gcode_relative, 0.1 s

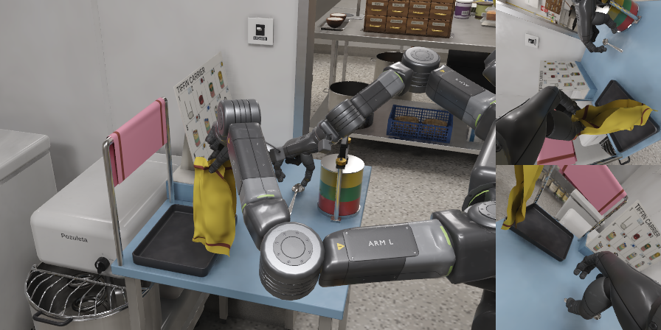R 518 -76 993, 10 -8 -99, 99 14 9, 45, tips 15 17 124, 24 77 125, 6 77 125, -10 40 66, -21 39 59. L 606 151 1106, 53 10 -84, -23 97 -3, 0, tips 16 -42 124, 25 -51 126, 3 -47 125, -10 -43 56, -22 -42 51. Base. Camera 15 1025 1642, 45 -77 -45, -87 -50 0

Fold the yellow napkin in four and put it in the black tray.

T1 G91 G1 X0.0 Y0.0 Z0.0 A0.0 B0.0 C0.0 S44.9
T2 G91 G1 X12.8 Y6.7 Z-0.7 A0.4 B0.3 C-0.1 S0.0
